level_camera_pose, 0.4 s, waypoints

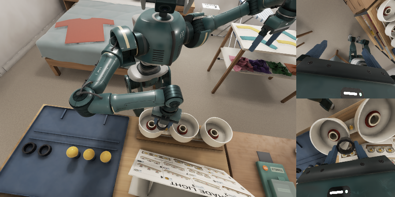R 104 578 280, -2 100 0, 96 2 -27, 51. L 531 336 562, 0 100 0, -89 0 -46, 110. Base. Camera 736, 5 81 58, 100 -7 0
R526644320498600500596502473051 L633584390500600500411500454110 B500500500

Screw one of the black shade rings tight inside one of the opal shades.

R552644318499600499595501530042
